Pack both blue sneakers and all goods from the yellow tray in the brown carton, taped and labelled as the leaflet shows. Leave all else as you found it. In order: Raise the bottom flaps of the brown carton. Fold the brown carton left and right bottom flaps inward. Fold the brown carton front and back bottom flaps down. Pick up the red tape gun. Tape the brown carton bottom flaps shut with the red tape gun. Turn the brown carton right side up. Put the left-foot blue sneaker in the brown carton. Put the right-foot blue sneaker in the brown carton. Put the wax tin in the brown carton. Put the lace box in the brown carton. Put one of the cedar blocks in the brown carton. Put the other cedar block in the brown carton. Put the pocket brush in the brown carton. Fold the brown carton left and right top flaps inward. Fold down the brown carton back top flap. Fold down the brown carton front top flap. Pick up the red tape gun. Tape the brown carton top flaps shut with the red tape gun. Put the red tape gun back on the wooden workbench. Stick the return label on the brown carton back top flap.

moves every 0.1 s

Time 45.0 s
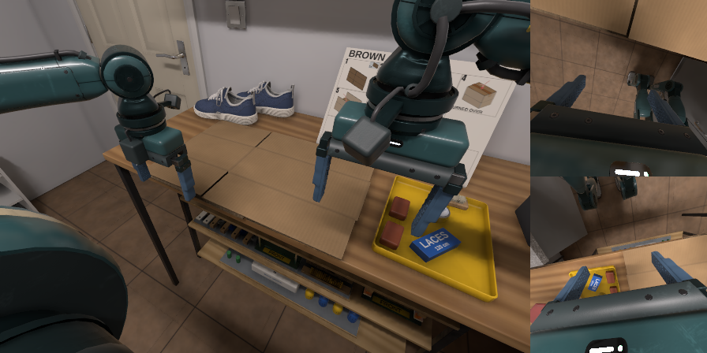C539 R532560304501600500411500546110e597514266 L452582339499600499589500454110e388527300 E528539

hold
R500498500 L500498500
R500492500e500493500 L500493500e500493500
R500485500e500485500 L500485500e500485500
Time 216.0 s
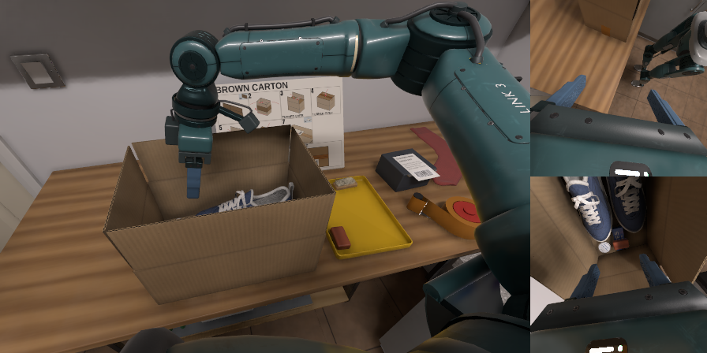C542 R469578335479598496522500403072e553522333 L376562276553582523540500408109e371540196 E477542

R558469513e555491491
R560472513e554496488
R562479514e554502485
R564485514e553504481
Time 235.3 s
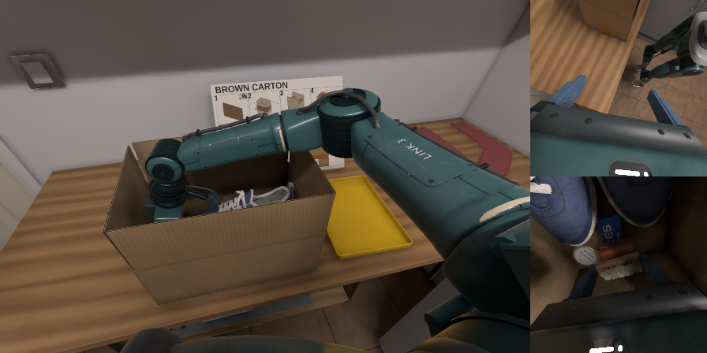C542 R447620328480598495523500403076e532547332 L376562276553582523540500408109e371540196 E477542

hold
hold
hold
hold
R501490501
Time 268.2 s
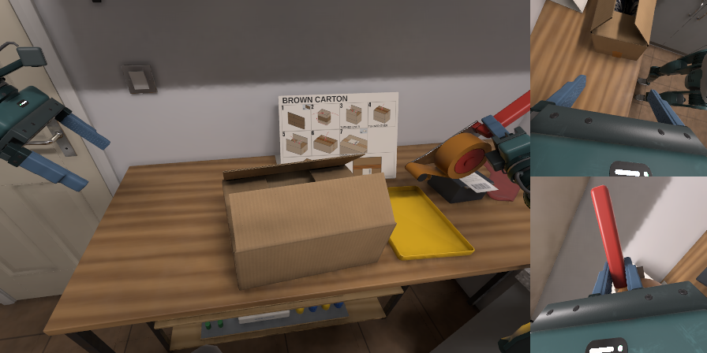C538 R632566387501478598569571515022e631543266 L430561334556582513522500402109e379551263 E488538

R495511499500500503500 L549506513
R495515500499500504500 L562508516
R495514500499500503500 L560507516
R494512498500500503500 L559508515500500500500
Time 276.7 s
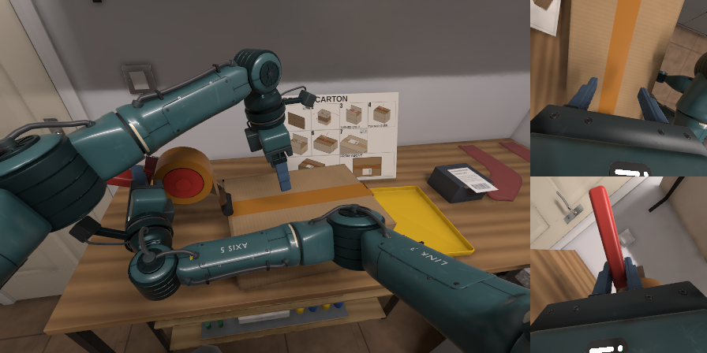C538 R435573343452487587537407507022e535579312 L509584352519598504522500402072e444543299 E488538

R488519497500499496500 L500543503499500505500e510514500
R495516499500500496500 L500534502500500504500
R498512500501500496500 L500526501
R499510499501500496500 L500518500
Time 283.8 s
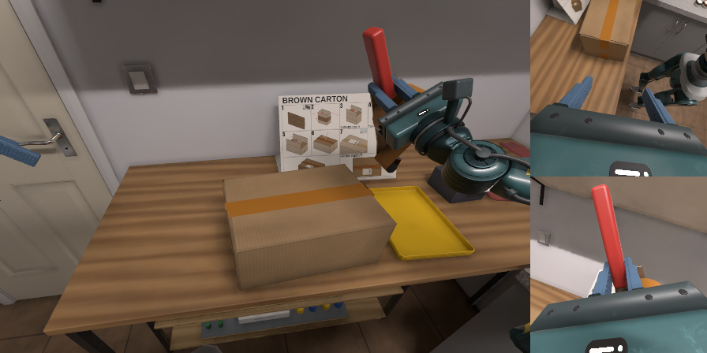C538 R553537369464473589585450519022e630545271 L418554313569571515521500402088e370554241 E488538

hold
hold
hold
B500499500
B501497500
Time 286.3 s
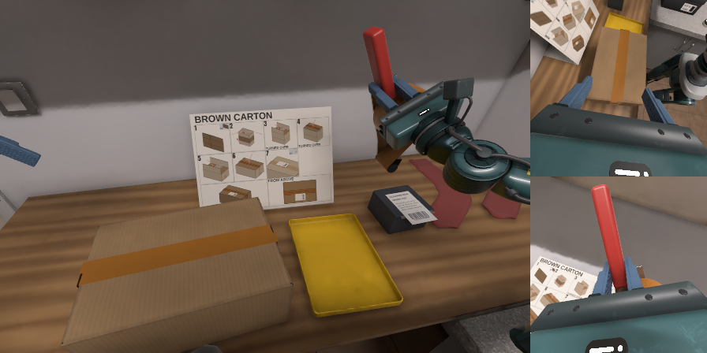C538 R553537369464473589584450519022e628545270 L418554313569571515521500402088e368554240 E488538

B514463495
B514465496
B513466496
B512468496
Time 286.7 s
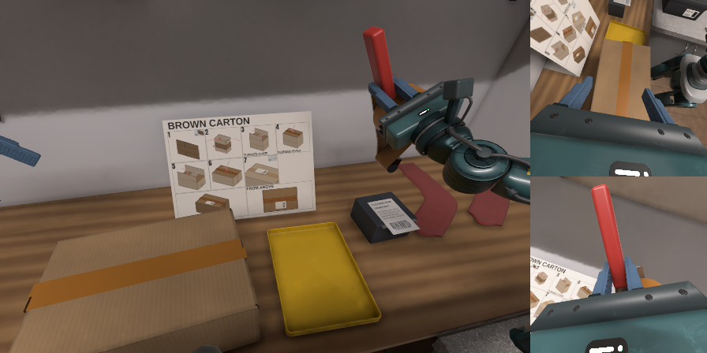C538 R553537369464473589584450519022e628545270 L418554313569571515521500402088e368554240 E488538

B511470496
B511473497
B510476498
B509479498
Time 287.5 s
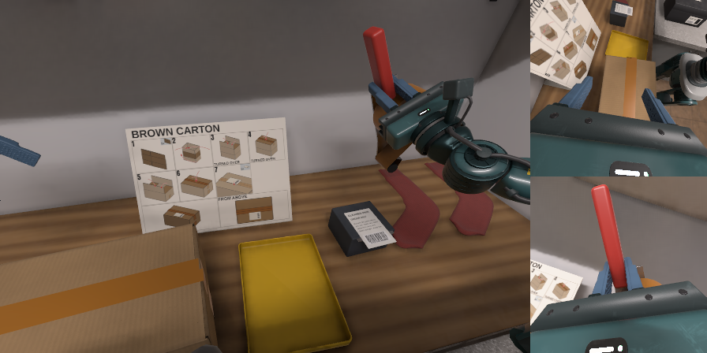C538 R553537369464473589584450519022e629545270 L418554313569571515521500402088e370554241 E488538

B502495500
hold
hold
hold
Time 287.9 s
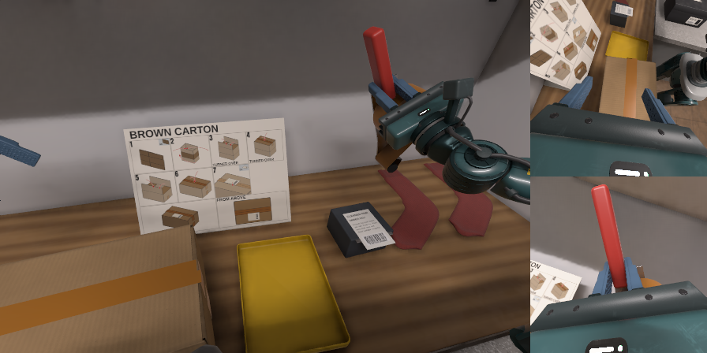C538 R553536369464473589584450519022e630545271 L418554313569571515521500402088e370554241 E488538

hold
hold
hold
hold
R519512498494507505500
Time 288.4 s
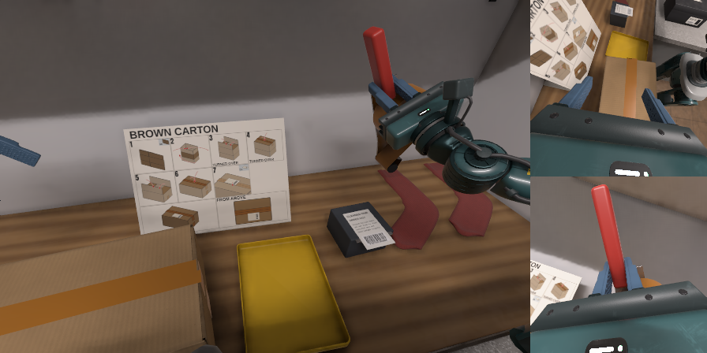C538 R553536369464473589584450519022e630545271 L418554313569571515521500402088e370554241 E488538

R539526496488514511500
R547532494486517513500
R547532493486517514500
R547531493486518514500
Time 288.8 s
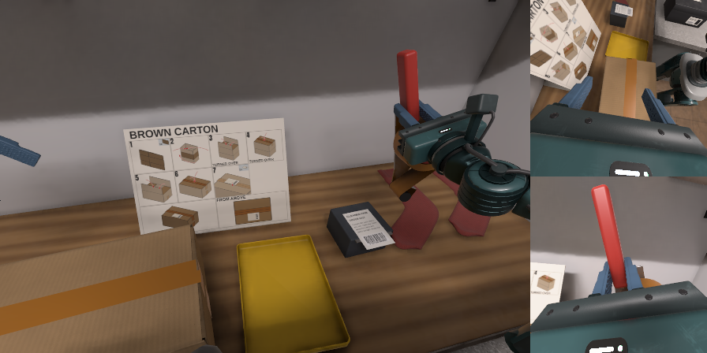C538 R571549367489488599595469507022e632539263 L418554313569571515521500402088e370554241 E488538

R548532493486518514500
R548532492485517514500
R548533492485517514500
R546533491485518514500
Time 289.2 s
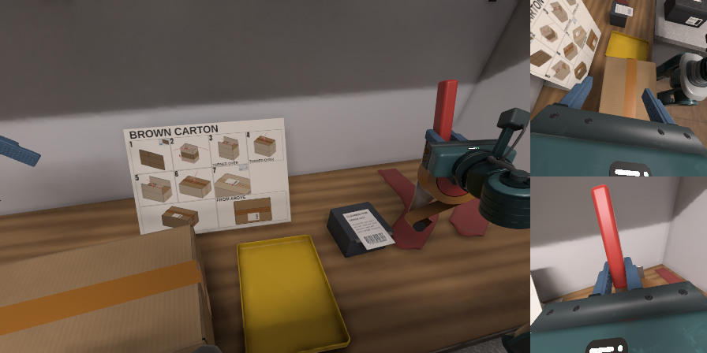C538 R591563364514510598599489487022e632534258 L418554313569571515521500402088e370554241 E488538

R546533490486518514500
R545532490485517514500
R546532489485517514500
R544532489485517514500e500498495
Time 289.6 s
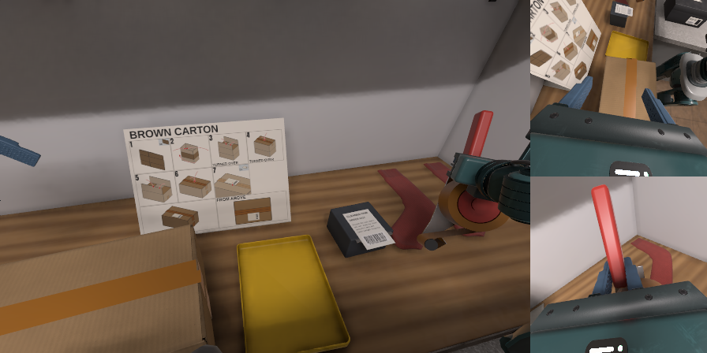C538 R611578361534536587592504462022e632531254 L418554313569571515521500402088e370554241 E488538

R543533488485517514500
R543532488485517514500
R543532488485517514500
R542531488485517514500
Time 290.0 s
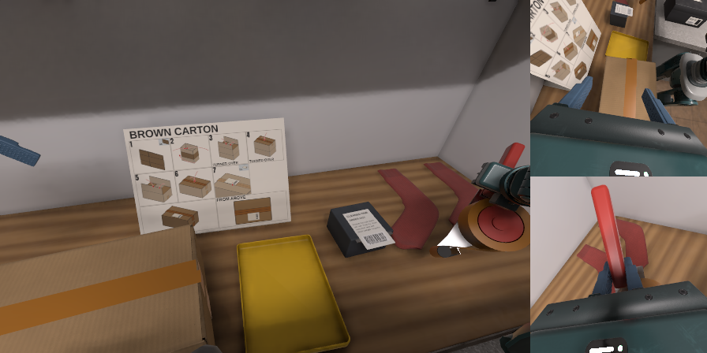C538 R630592356543561566578511439022e632530254 L418554313569571515521500402088e370554241 E488538

R541531488485517514500
R541531487485517514500
R541531487485517515500
R541530487485517515500
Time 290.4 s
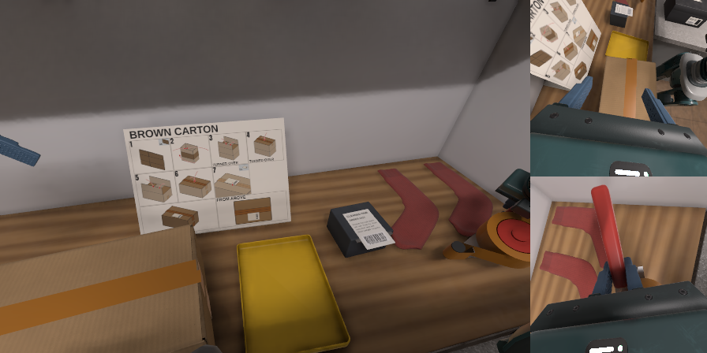C538 R648606351542582539558509419022e632534259 L418554313569571515521500402088e370554241 E488538

R539530488486517514500
R533533489488515512500
R527535490490512510500
R516534494493507506500
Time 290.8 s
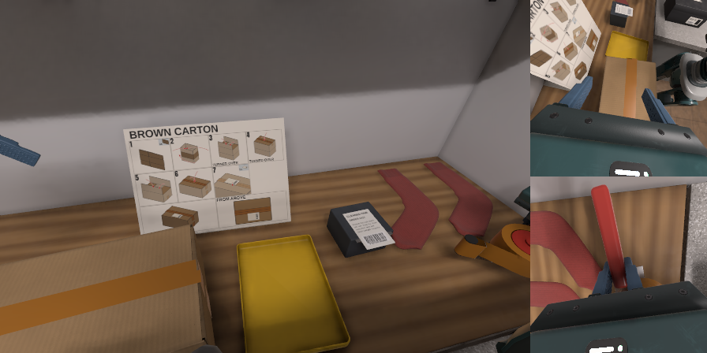C538 R663621347531594515538502407022e630544268 L418554313569571515521500402088e370554241 E488538

R506531497
R500526499
R500520499
R500515500
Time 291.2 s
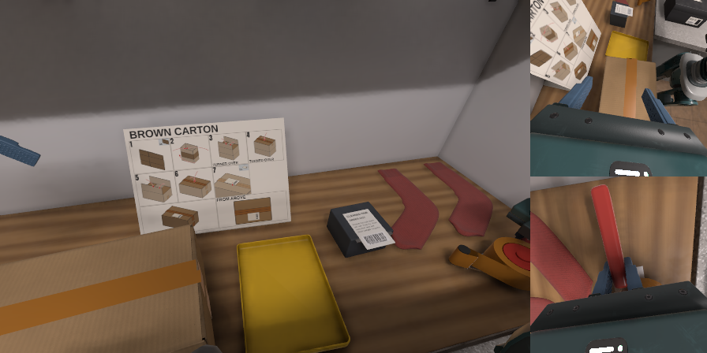C538 R664633346530595512535500407022e629551273 L418554313569571515521500402088e370554241 E488538

R499512499
R499506500
R500502500
R500500500500500499500
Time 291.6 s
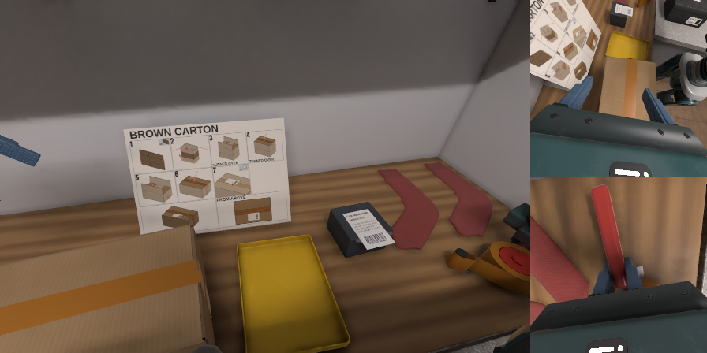C538 R664637346529595511536500407022e628553274 L418554313569571515521500402088e370554241 E488538

hold
hold
R500499500
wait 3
R500500500500500500528
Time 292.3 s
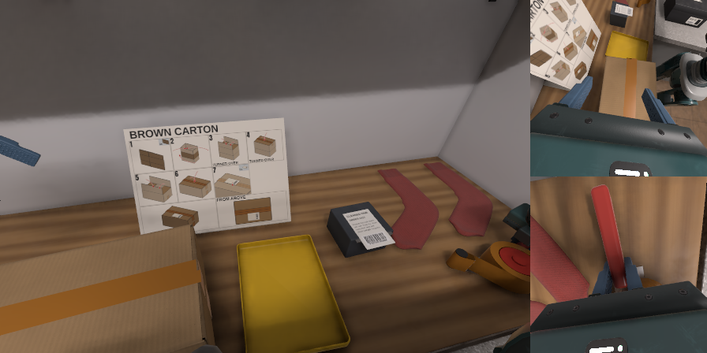C538 R664637346529595511536501407022e628552274 L418554313569571515521500402088e370554241 E488538

hold
hold
hold
hold
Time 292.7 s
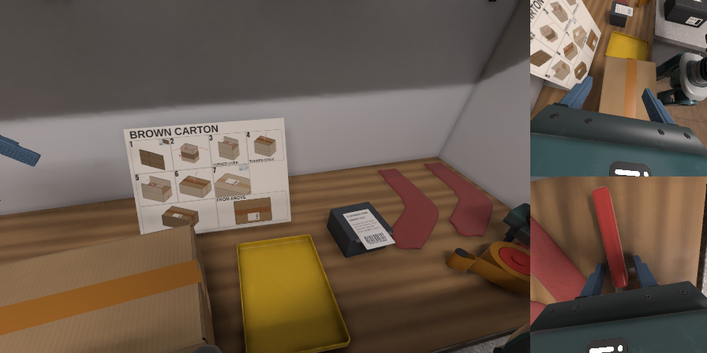C538 R664637346529595511536501407050e628552274 L418554313569571515521500402088e370554241 E488538

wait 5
R500499500
R496486499
R492469497
R489458495
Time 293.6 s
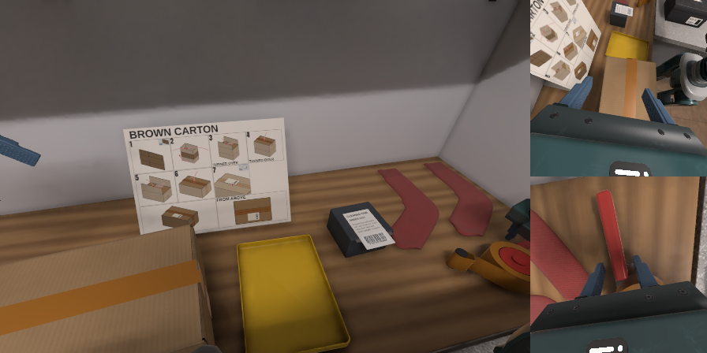C538 R662630345529595512536501407050e629548271 L418554313569571515521500402088e370554241 E488538

R485455495500500500496
R473460498505501503500
R459468501513501506491
R445477503520502508500
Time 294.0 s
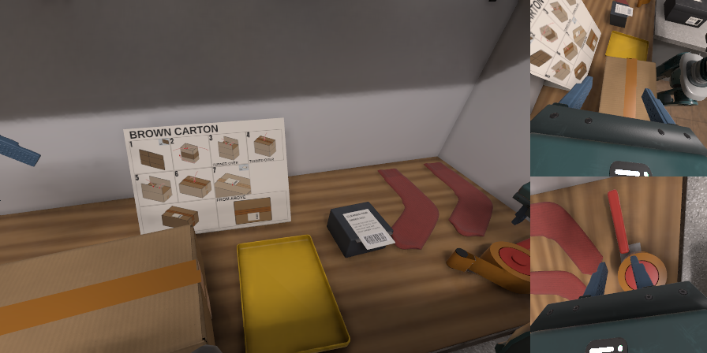C538 R651613344526595520535510407040e632537262 L418554313569571515521500402088e370554241 E488538

R436486503524504509495
R431490504527503510500e499478475
R430489505528501511495e500488476
R428488504527498514500
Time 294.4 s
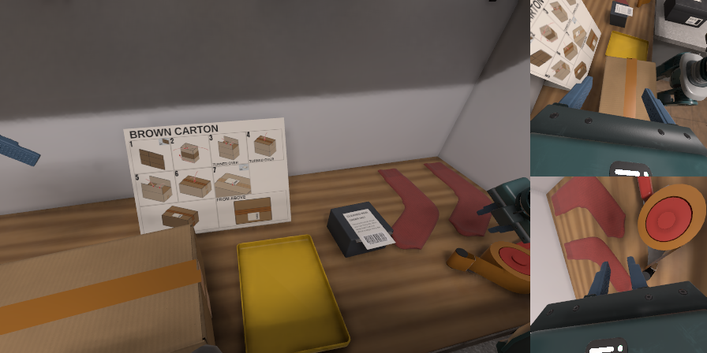C538 R623607346515583554527549417030e632527251 L418554313569571515521500402088e370554241 E488538

R427487503525493518497
R427486501521489521500
R429484499518486522500
R451489498511490515500
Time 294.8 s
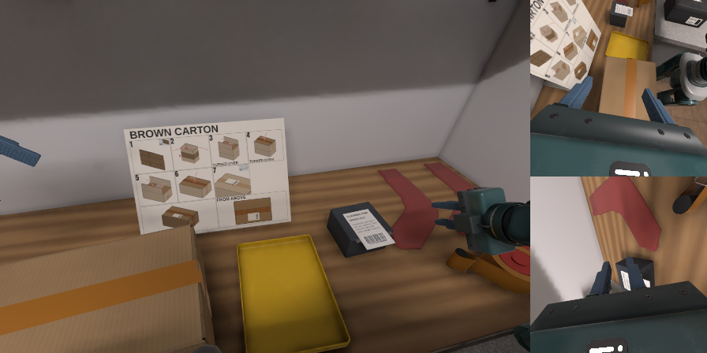C538 R592601346485561577518579441027e633531245 L418554313569571515521500402088e370554241 E488538

R480496499504495507500
R496500500501499502500
hold
hold
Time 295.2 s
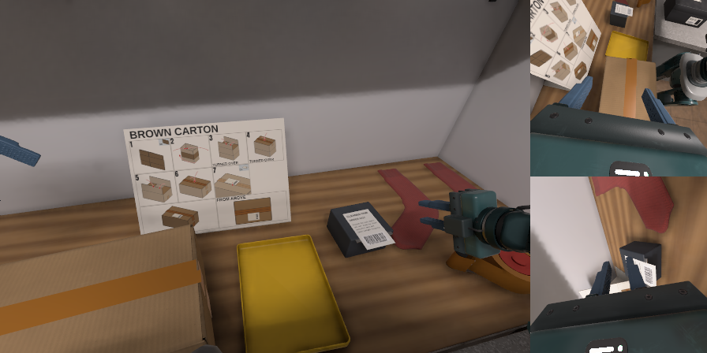C538 R587600345478557579515582445027e633533244 L418554313569571515521500402088e370554241 E488538

hold
hold
R501500501
hold
R501501501
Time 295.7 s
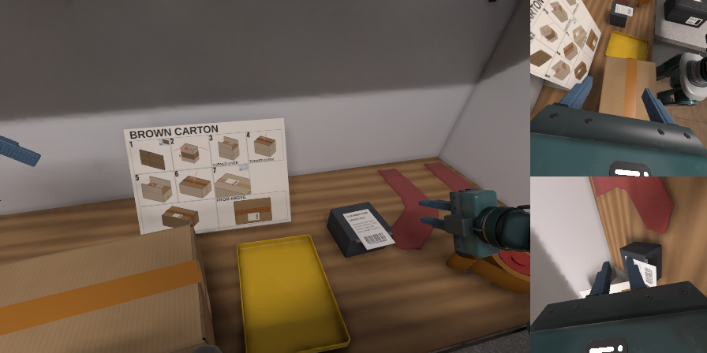C538 R587599346478557579515582445027e633533244 L418554313569571515521500402088e370554241 E488538

hold
R500500500
hold
B499501500
B496507500
B491515500
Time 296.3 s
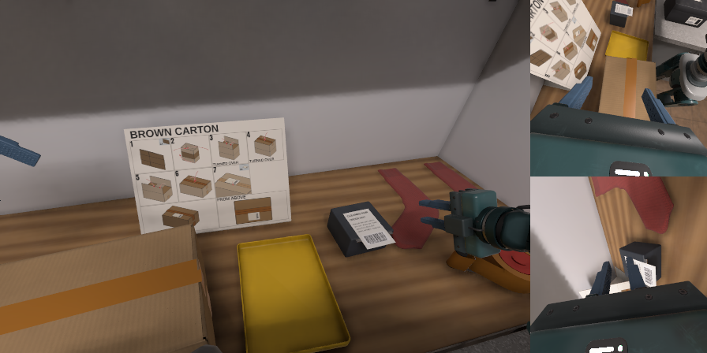C538 R587600346478557579515582445027e633533244 L418554313569571515521500402088e370554241 E488538

B487523500
B484528501
B482530501
B482529500
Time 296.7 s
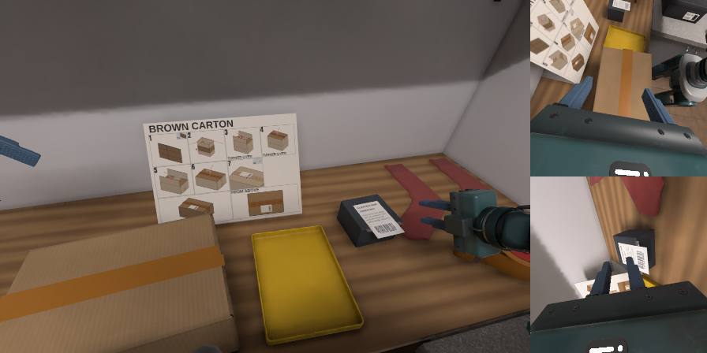C538 R587600346478557579515582445027e633533244 L418554313569571515521500402088e370554241 E488538

B485525500
B490518500
B495509500
hold
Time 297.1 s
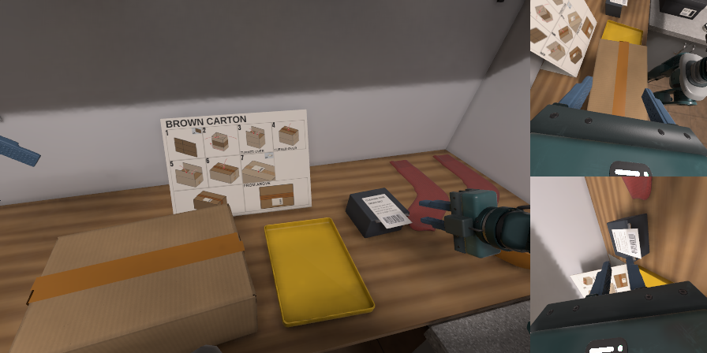C538 R588599346478557579515582445027e634533244 L418554313569571515521500402088e371554242 E488538

hold
hold
hold
hold
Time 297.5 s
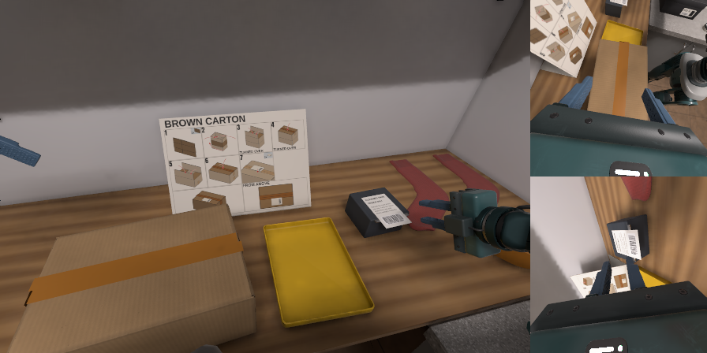C538 R587600346478557579515582445027e633533244 L418554313569571515521500402088e370554241 E488538

hold
hold
E490501
E465505
E433510
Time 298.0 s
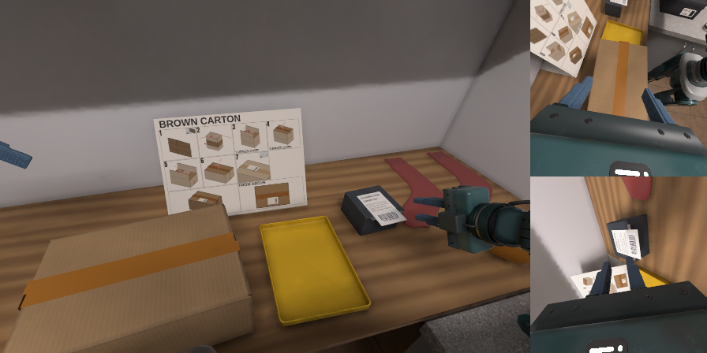C538 R582600349475557578518582445027e632533250 L414554310568571518525500403088e370554236 E486538

E410513
E406514
E425511
hold
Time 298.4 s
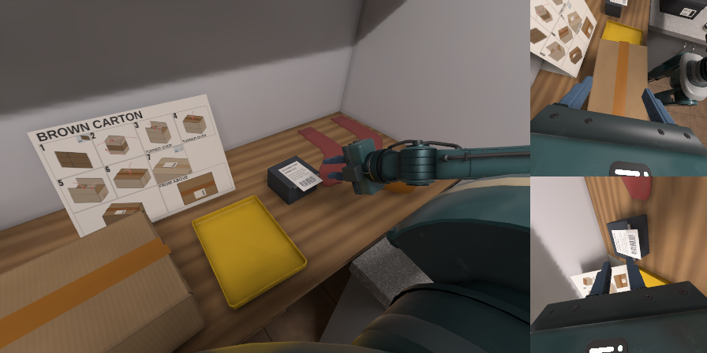C541 R534598371448557564536582455027e616532296 L391553273557571542559500419088e376553188 E464541

hold
hold
hold
hold
hold
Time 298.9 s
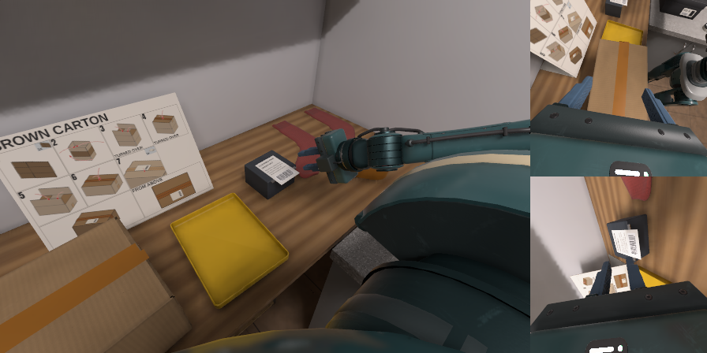C542 R524598373444557560539582458027e611532304 L388552266554571545564500423088e379552180 E460542

hold
R497516503502500502500
R494533505503500503500
R491539507503500504500e492529518 Le500499500
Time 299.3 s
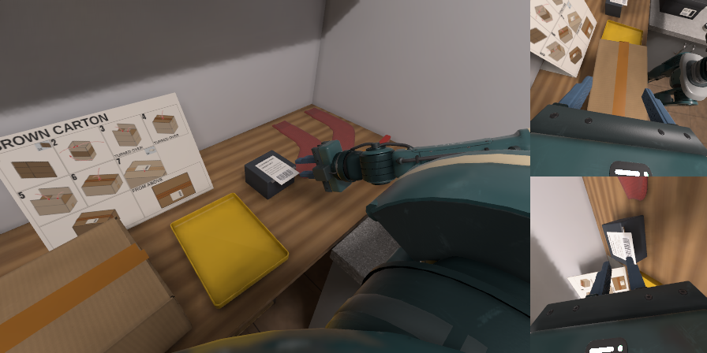C542 R522607375442554561537584461027e611538306 L388552266554571545564500423088e379552180 E460542

R491537508503500503500e488520522 Le500499500
R490529508503500502500e485510524
R490520510e483503525
R490514511
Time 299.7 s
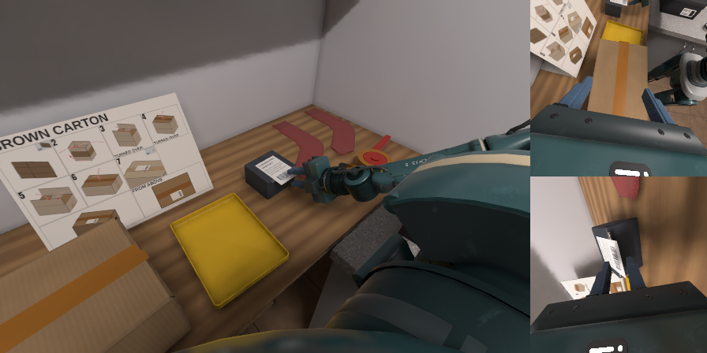C542 R517618379441550563534587464027e605544316 L388552266554571545564500423088e379552180 E460542

R490512511
R493507507
R498503503500500500491
R500499500
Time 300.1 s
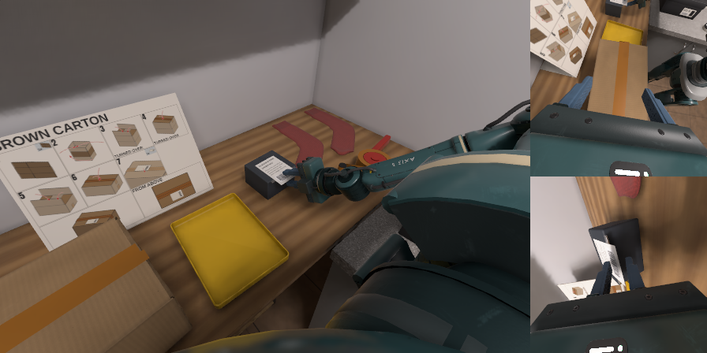C542 R515620381441550563534587464021e600544322 L388553266554571545564500423088e379552180 E460542

R500497500500500500484
R500496500
R500495500500500500490
R500495500
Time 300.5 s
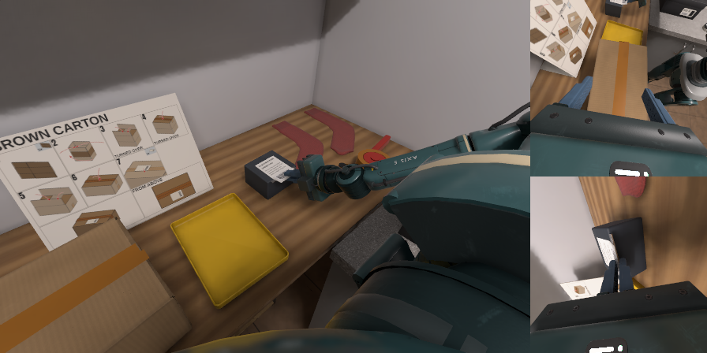C542 R515617382440548564534588465002e601544321 L388553266554571546564500423088e379552180 E460542

R500498500
hold
hold
hold
R501505499
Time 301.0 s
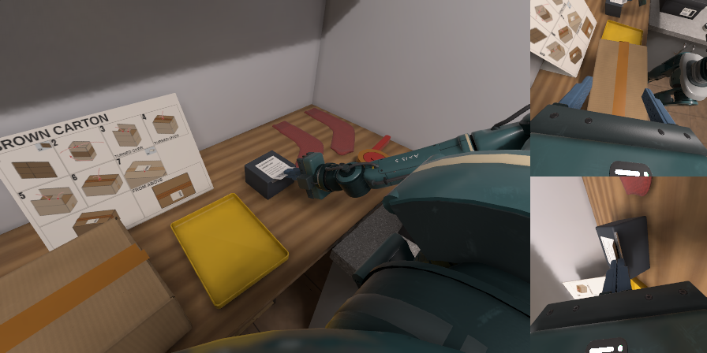C542 R515616382440548564533588465000e602544320 L388553266554571545564500423088e379552180 E460542

R502498497
R504490495
R505480494
R504474495
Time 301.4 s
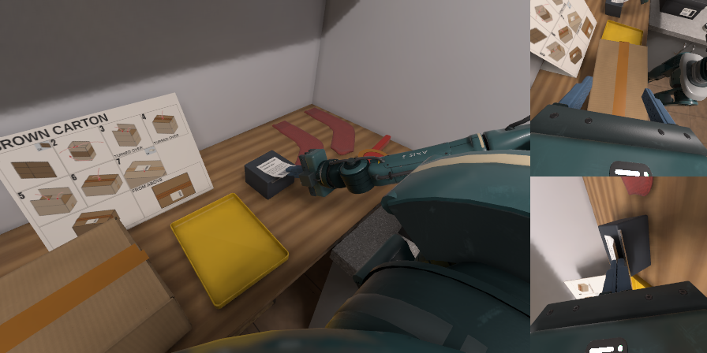C542 R516612380441550563534587464000e605543316 L388553266554571545564500423088e379552180 E460542

R503469496
R503464496
R504460496
R504460496
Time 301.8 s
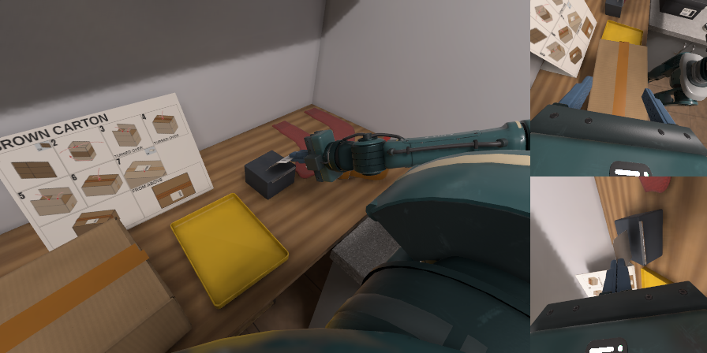C542 R517597378441550563534587463000e609538309 L388553266554571545564500423088e379552180 E460542

R502473498
hold
hold
hold
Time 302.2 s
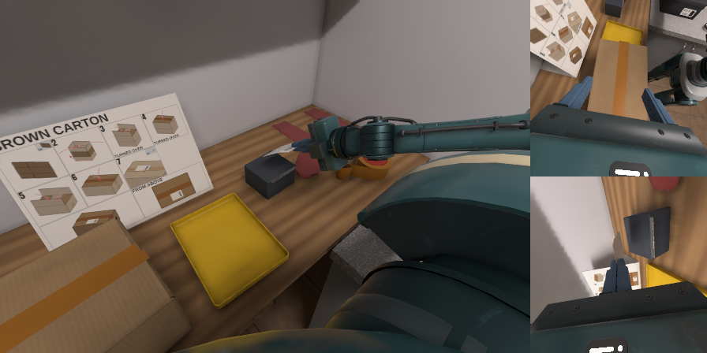C542 R518590378441550563534586463000e610534306 L388553266554571545564500423088e379552180 E460542

R475493483499489501500
R451487465498479502500
R441485455497475503500
R443484453497475503500
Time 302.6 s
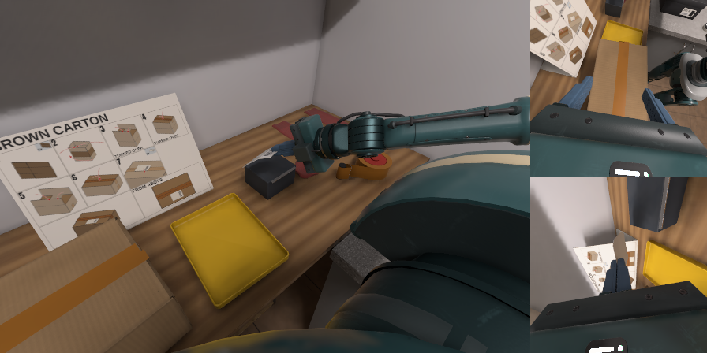C542 R502586366426550546540586470000e607531312 L388553266554571545564500423088e379552180 E460542

R446484450497475504500e485502522
R448484449496476505500e485515522
R449483448497476507500
R450484447498476507500
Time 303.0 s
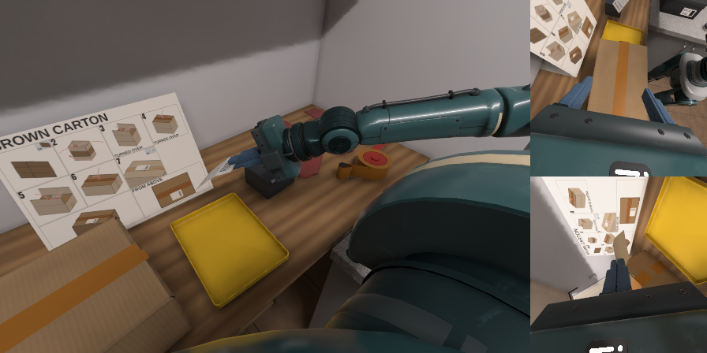C542 R480579344412546514543588480000e600537321 L388552266554571545564500423088e379552180 E460542

R452484446500476508500
R453485445501476508500
R454487445501477508500e456550525
R455490444502477507500e448545523
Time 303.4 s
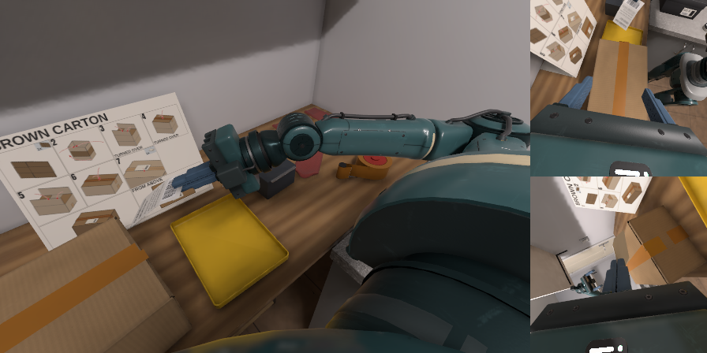C542 R460572320408535483537593495000e586558332 L388552266554571545564500423088e379552180 E460542

R457494443503477505500
R459497442503477503500
R460500442503477501500
R461502441504477500500
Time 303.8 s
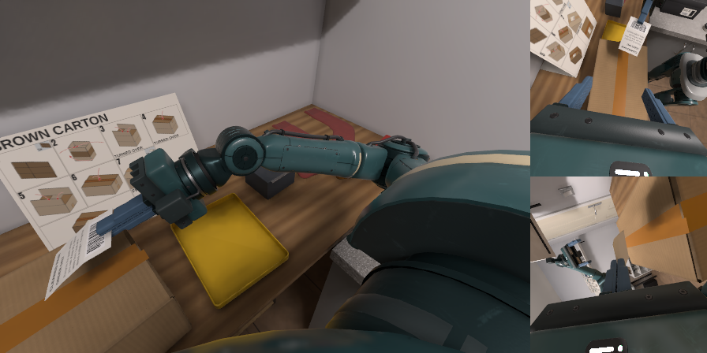C542 R442571295418532454531594511000e558574339 L388553266554571545564500423088e379552180 E460542

R462503441505478499500
R466503446506480499500e430503498
R479502467504487500500
R493501489
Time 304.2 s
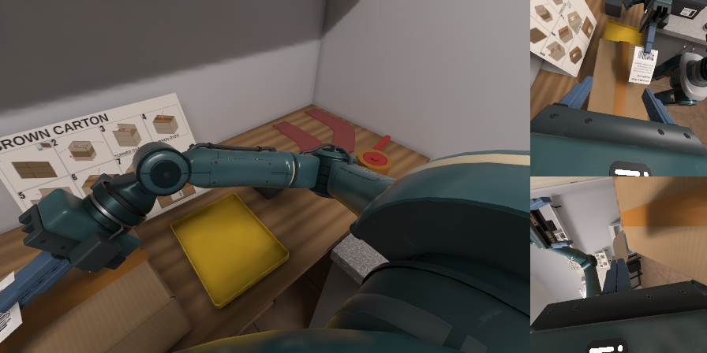C542 R429572274434537435526593526000e531577338 L388553266554571545564500423088e380552180 E460542

R500501500500500500500
hold
E502500
R500500501 E516501
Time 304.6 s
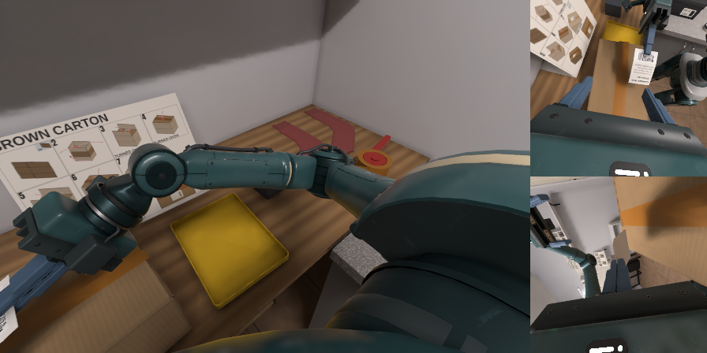C542 R429572273434537435526593526000e531577338 L388553266554571545564500423088e379552180 E460542

E543503
E577506
E609509
E631511
